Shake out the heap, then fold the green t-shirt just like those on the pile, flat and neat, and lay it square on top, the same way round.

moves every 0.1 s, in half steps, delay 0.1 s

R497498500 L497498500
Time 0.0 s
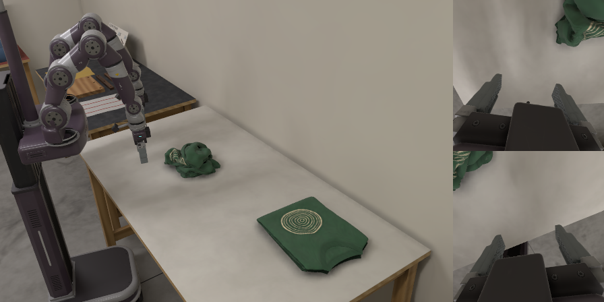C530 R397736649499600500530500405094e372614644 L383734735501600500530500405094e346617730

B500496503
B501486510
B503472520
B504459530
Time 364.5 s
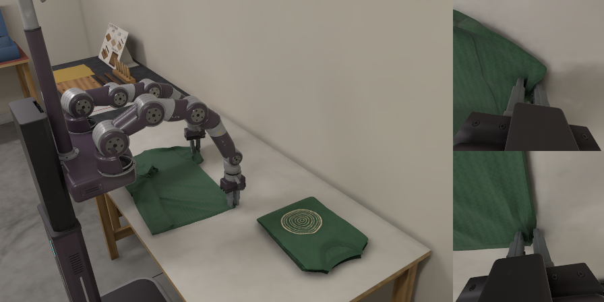C530 R489786625496600498585505553012e459669611 L443785739495600498594505534011e403686706

R500502500500500500497 L499502498
R500502500
R500502500500500500497 L499502498502500499496
hold
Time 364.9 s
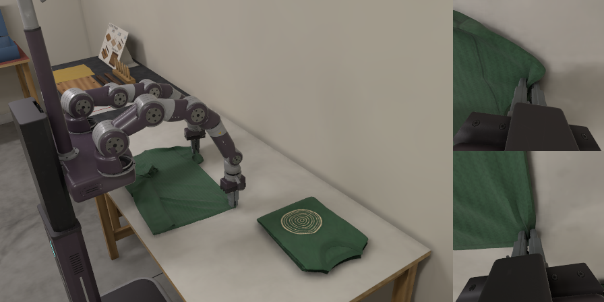C530 R489786626495600497585506553004e459669611 L443784739495600499594505534005e403686706

R499500498499500498497 L497504497500500500497
hold
L496502498
R500502500
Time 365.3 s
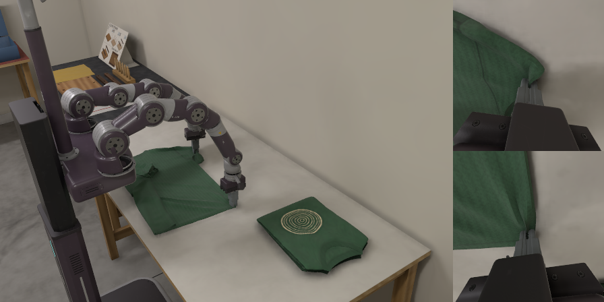C530 R489786626496600497585505552003e459669611 L443784739495600499594505534003e403685706

hold
R499502498502500499500
hold
hold
hold
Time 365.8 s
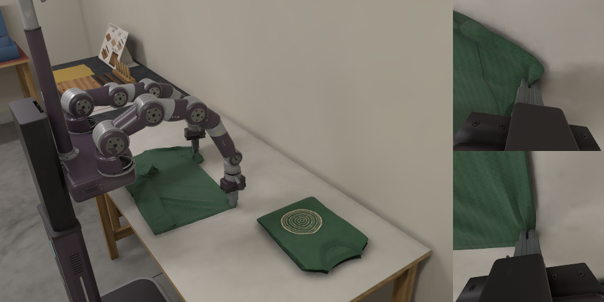C530 R489786625496600498585505552003e459669611 L443784739495600499594505534003e403685706

hold
R497486500 L495478497502500499500
R496472498500500497500 L492452494500498497500
R492466494502500496500 L486440491502498496500
R488466492503500495500 L478440487503498495500
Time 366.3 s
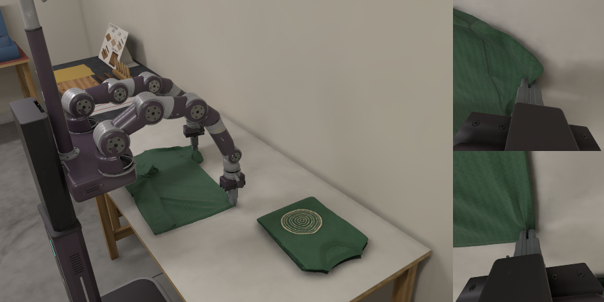C530 R488781625498600498585502552003e458663610 L441775738498600500594502534003e403673706

R485468492503500495500 L473444484503496495500
R484472490503500495500 L470448484503494495500
R482474489505500493500 L469454482503494495500
R480476489505500493500 L463456479503494495500
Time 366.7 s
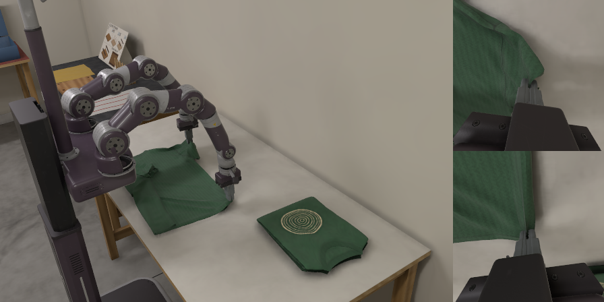C530 R485775623503600502585496552003e456655609 L435765735503600503592496538003e400655705

R478478487503502492500 L459460477505494493500
R477480486503502492500 L456464474505492493500
R474484485505500493500 L455470473505492493500
R474486485505500493500 L455474473505492493500
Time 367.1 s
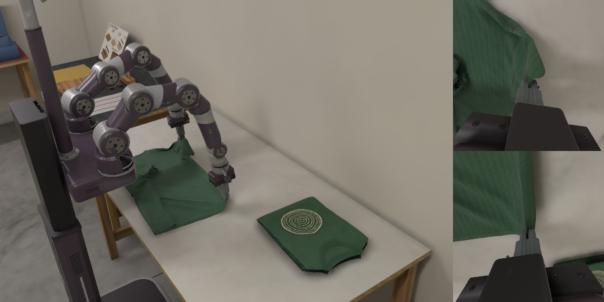C530 R480772621508600504585491552003e453649607 L427759730508599507590490542003e395642703

R473488484503500492500 L452480473503492495500
R473490484503500492500 L451484471503492495500
R473492484505502493500 L451488471505492493500
R473496484505502493500 L449490472506490495500
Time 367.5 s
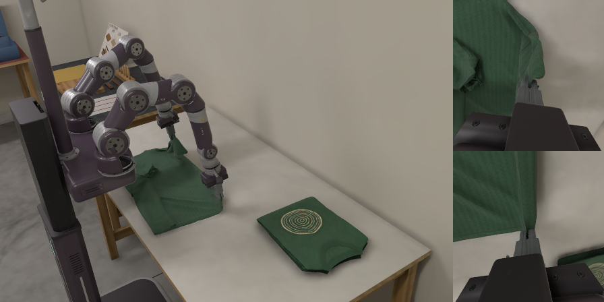C530 R475770617514599507585484551003e450645605 L417755724512599510587484547003e391634701

R471500482503500492500 L448496471506490495500
R473500484503500492500 L450500470505492493500
R473502484503502492500 L450506470505492493500
R473506484503502492500 L450510470505492493500
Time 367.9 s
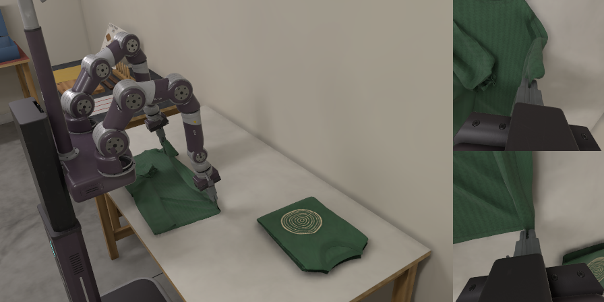C530 R469770614520598510584478549003e448645604 L406755718516597515582478552003e387631700

R473508484503500492500 L451514471505492493500
R474510485505500493500 L452518473505492493500
R476514484505500493500e499510496 L454524474506492495500e506532522
R476518484502502493500e500522497 L456528474506492495500
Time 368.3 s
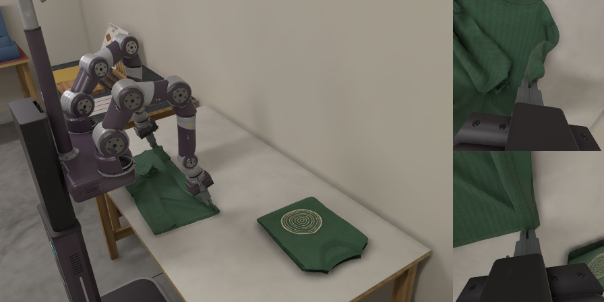C530 R463772611525596512583472548003e447647603 L396760712520596520578472556003e387636703

R478520487502502493500 L461534476506492495500
R480522489503500495500 L465538478505494496500
R484524490503500495500 L469542482505494496500
R484530490502500496500 L473548484
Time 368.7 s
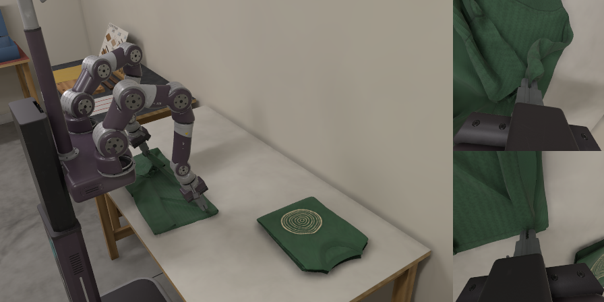C530 R459778609529595514582468547003e448654603 L388769708522595524574468559003e388648708

R489530494502500496500 L481552487503498497500
R493528495 L488552492502498499500
R496518498 L493532495
hold
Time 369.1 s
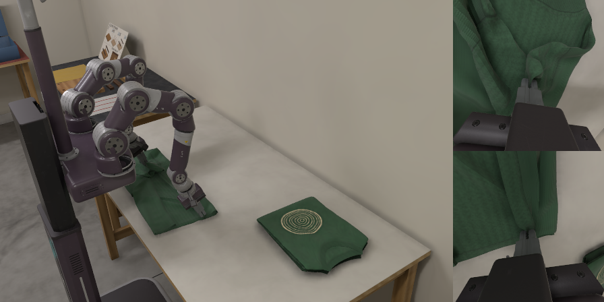C530 R458783608531594515581466547003e449661604 L385779706522594525573467559003e389661710

hold
hold
hold
hold
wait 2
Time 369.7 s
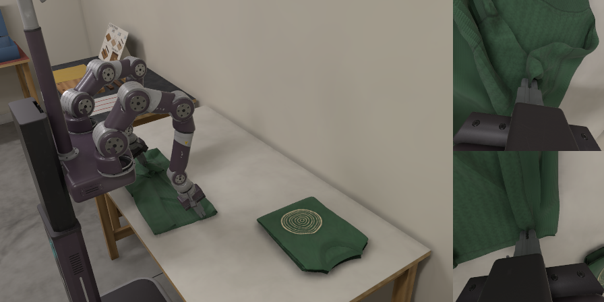C530 R458783608531594514581466547003e449661604 L385779706522594525573467559003e389661710

L508502506
R499498498500500500510 L515506511500500497510
R499500498500500500506 L511504506499500498506
R499500498 L503500500500500500500
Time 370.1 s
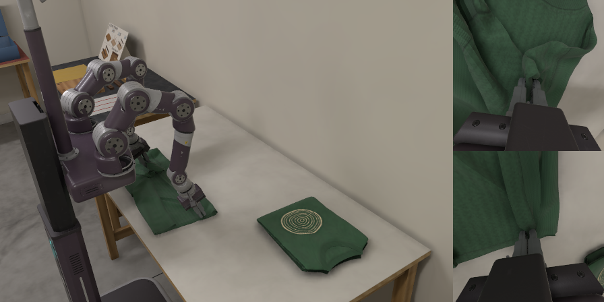C530 R458784608531594514582466547008e449661604 L388780708523594525573466559009e389661710

hold
R499498498500500500510 L499498498500500500509
hold
hold
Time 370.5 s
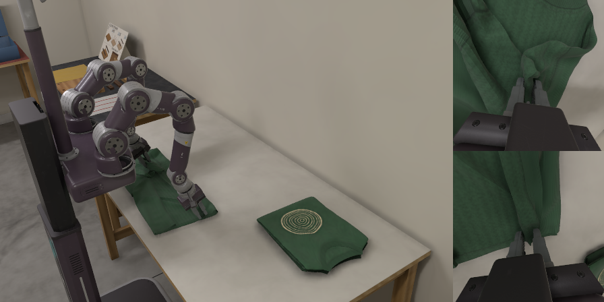C530 R458784608531594514582466547018e449661604 L388780708523594525573466559018e390661710

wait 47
R499496498 L499498498500500500503
R496490498 L496490495500500500503
R493482495500500500504 L495480494
R490478495 L493478492
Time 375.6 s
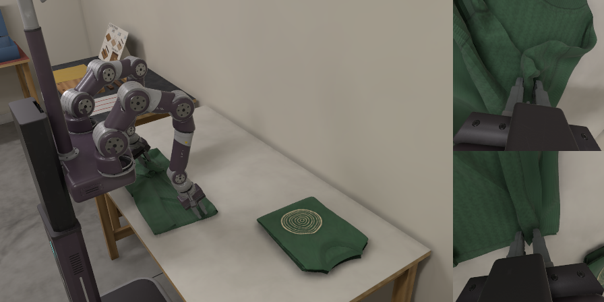C530 R457782608531594514582466547021e448659603 L387778707523594525573467559021e389659710

R490474495502500499504 L492476491500500500505
R486462493 L488462489
R484448490500500500504 L485446486500500500504
R480442489 L486440483
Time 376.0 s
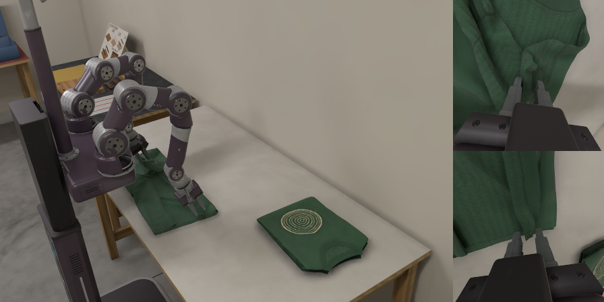C530 R455775606531594515581466547030e446651602 L386771705523594525573467559030e388651708

R481444490 L486444483
R488466495 L491466489
R496488498
hold
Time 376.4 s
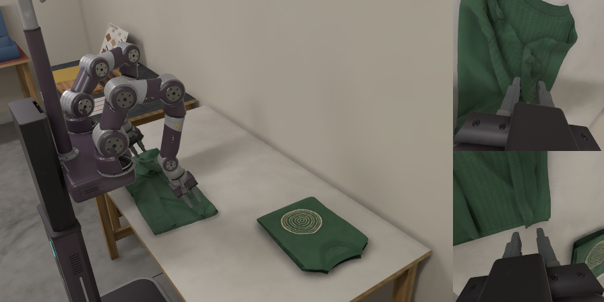C530 R452766605531594515581466547030e443643601 L383762702523594525573466559030e386643706

hold
hold
L508498501491498508500
L518500503481498514500
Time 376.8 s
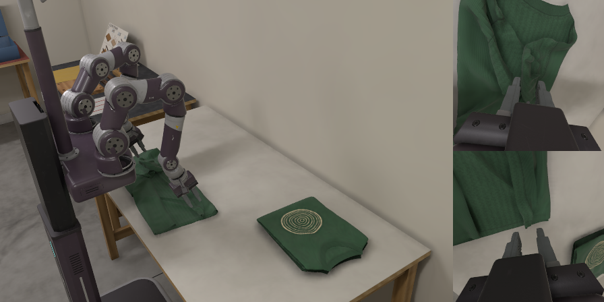C530 R452766605531594515581466547030e443643601 L383762703522595524573468560030e386642705

L525500505476498518500
L525500505476500521500
L524502503477500523500
L523504502477500523500
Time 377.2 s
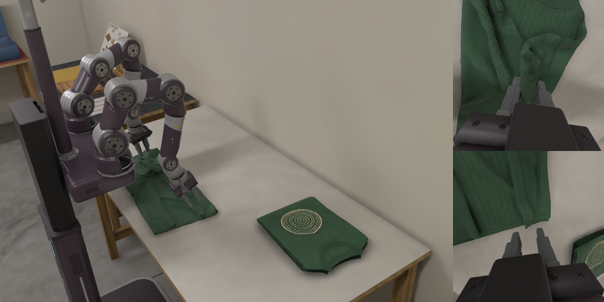C530 R452766605531594515581466547030e443643601 L390763704505600506576492565030e388636702

L525504502477500523500
L524506503479500524500
L522510504480500523500
L522512504480500523500
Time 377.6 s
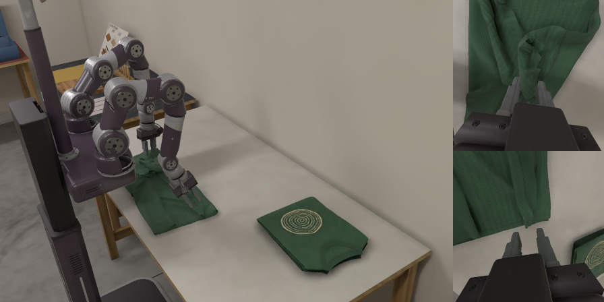C530 R452766605531594515581466547030e443643601 L395764705489599491575514564030e393640702

L524512503480498526500
L524514503480498526500
L523514502481500524500
L520514501483500523500
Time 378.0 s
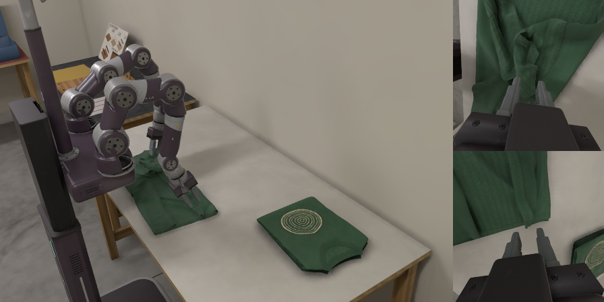C530 R452766605531594515581466547030e443643601 L401767706471593477570537561030e399651704

L511508501489500515500
hold
L499498498
hold
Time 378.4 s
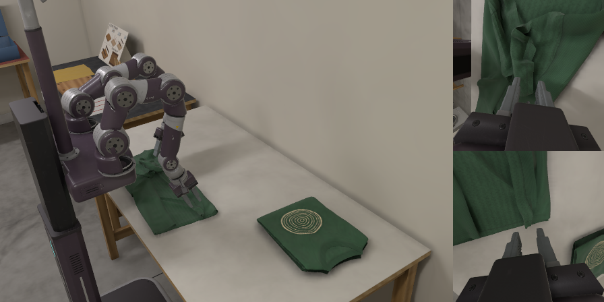C530 R452766605531594515581466547030e443643601 L403769706463588471566547558030e401656704

hold
L499500498
hold
hold
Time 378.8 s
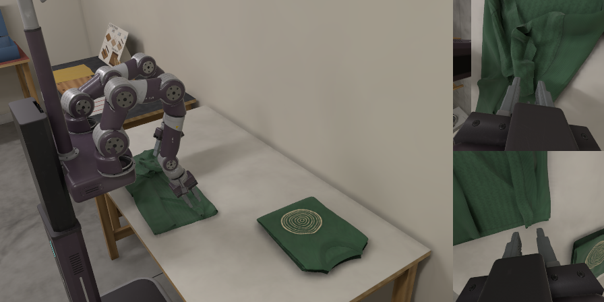C530 R452766605531594515581466547030e443643601 L403769706463588471566547558030e401656704

hold
L492514497
L485530495499500498500
L483534493
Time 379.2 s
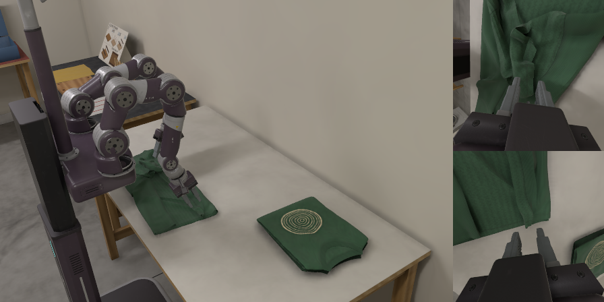C530 R452766605531594515581466547030e443643601 L401772706464588470567547558030e401659705

L482534495
L482534495500500497500
L483532493
L490518498
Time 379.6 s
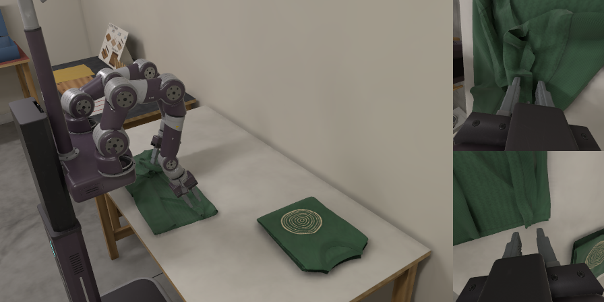C530 R452766605531594515581466547030e443643601 L398780704464588470567547558030e400664707

L496504498
hold
hold
hold
hold
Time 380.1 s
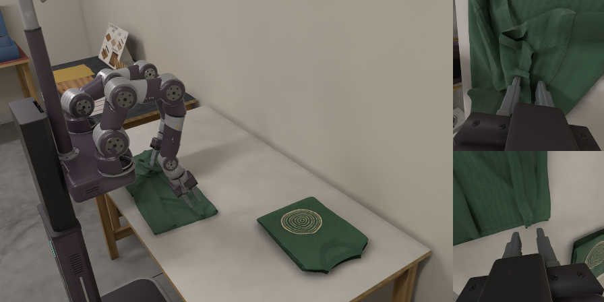C530 R452766605531594515581466547030e443643601 L398781704465589470567546558030e400665707

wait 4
L498498501500500500492
hold
L499498498
L499498498500500500497
L499498498
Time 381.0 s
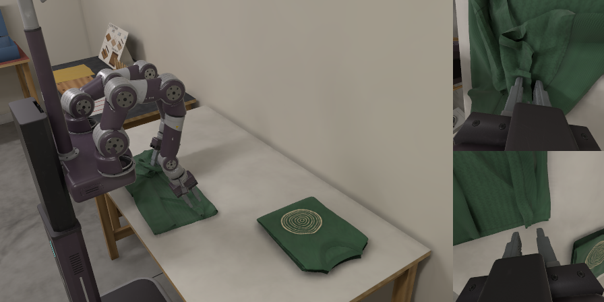C530 R452766605531594515581466547030e443643601 L398781705464589470567547558019e400665707

hold
L499498498500500500492
hold
L499498498500500500497
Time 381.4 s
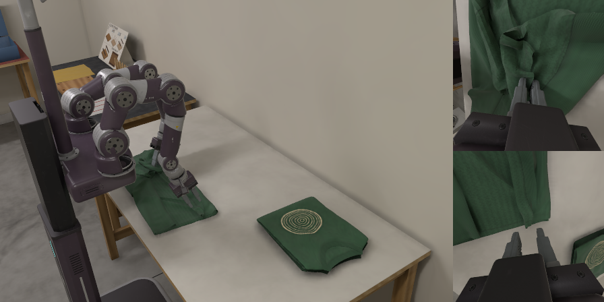C530 R452766605531594515581466547030e443643601 L398781705464588470567547558011e400665707

hold
L499500498500500500497
hold
hold
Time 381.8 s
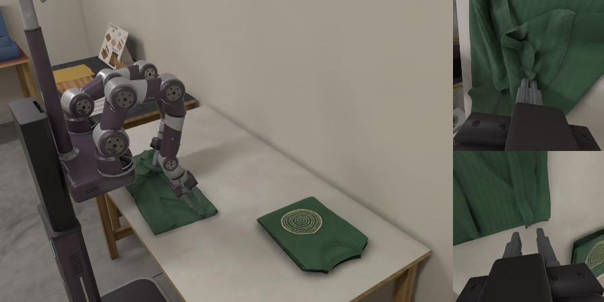C530 R452766605531594515581466547030e443643601 L398781704464588470567547558002e400665707

hold
L499498498500500500497
hold
hold
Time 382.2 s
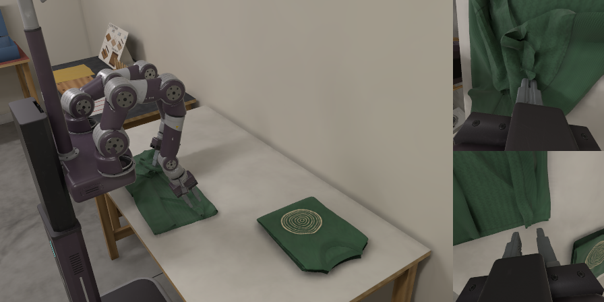C530 R452766605531594515581466547030e443643601 L398781704464588470567547558002e400665707

L496482498503498497500
L495468497508498493500
L492464491512494489500
L488468486515492487500
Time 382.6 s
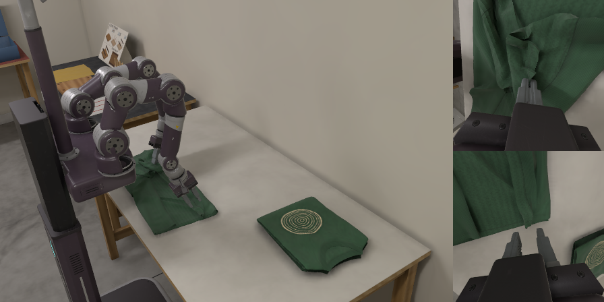C530 R452766605531594515581466547030e443643601 L397776704469592474568540562002e399657706

L486474483517490486500
L487480485517490486500
L487484485517490486500
L487486485518490484500
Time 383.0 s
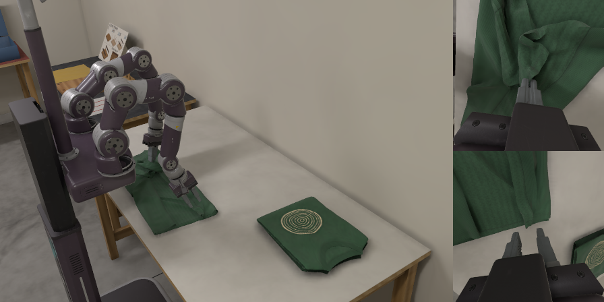C530 R452766605531594515581466547030e443643601 L394771700481597484566524571002e397647703

L486490483518488484500
L486492483517488483500
L486494483517490483500
L486496483515490481500
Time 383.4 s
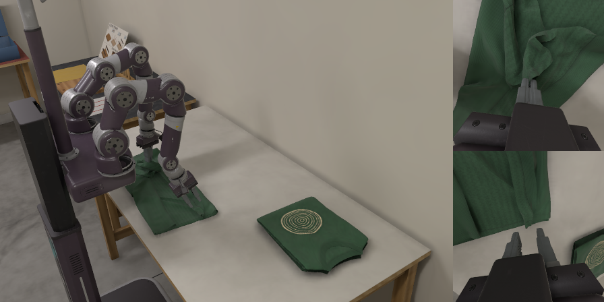C530 R452766605531594515581466547030e443643601 L391770697497600497562504579002e395643700

L487498485515488481500
L487500485515488481500
L487502485514490480500
L487502485514490480500
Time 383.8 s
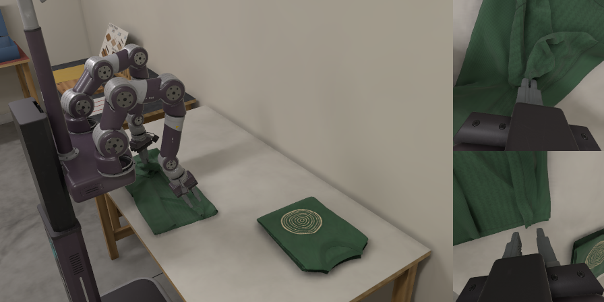C530 R452766605531594515581466547030e443643601 L389770694509599507555489583002e395645699

L487506485514488480500
L487508485511490480500
L489506491507494486500
hold
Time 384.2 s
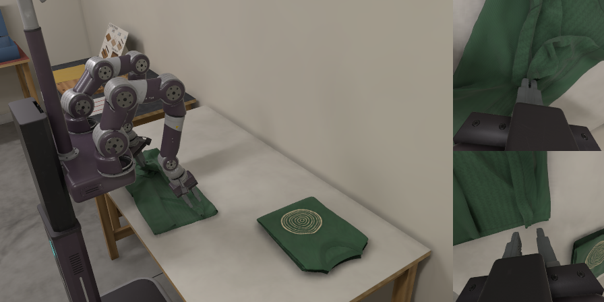C530 R452766605531594515581466547030e443643601 L386772691521596516547476585002e395653699

hold
hold
hold
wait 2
L497510497500498500500
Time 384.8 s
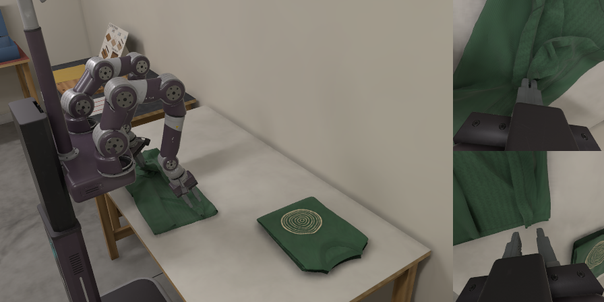C530 R452766605531594515581466547030e443643601 L386772691522596516546476585002e395653699

L496522495500496503500
L495524497500496503500
L493522495497496503500
L495514497498496501500
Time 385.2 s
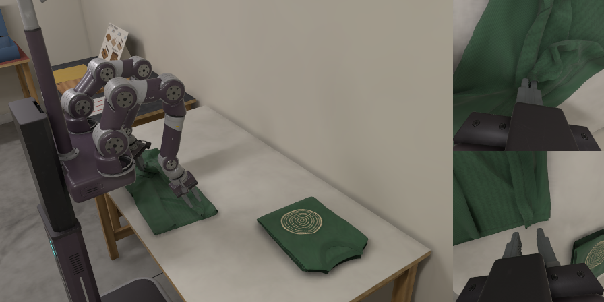C530 R452766605531594515581466547030e443643601 L386777690519597515545478587002e397659699

hold
hold
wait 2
L500498500500500500510
L500498500500500500507
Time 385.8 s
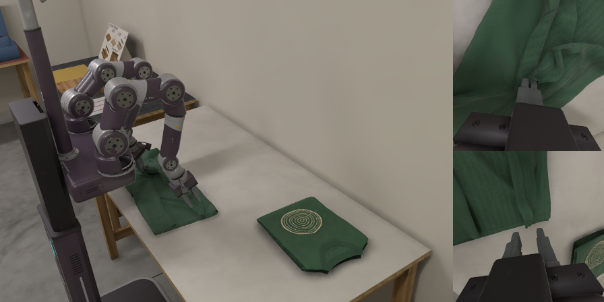C530 R452766605531594515581466547030e443643601 L385778690519597515544478587002e397659699

hold
hold
L497500500500500500507
hold
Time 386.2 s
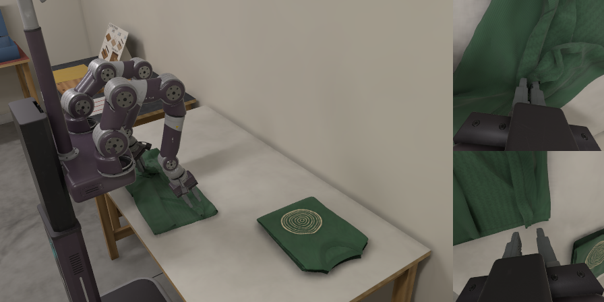C530 R452766605531594515581466547030e443643601 L386778690519597515544478587009e397659699

hold
L499498498
hold
L499488498
L499478498500500500504
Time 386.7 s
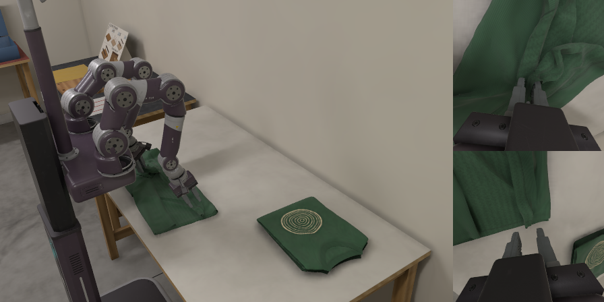C530 R452766605531594515581466547030e443643601 L385777690519597515544478587016e397658699

L497472497
L496470498500500500506
L498474507497504505500
L503480519492510512500
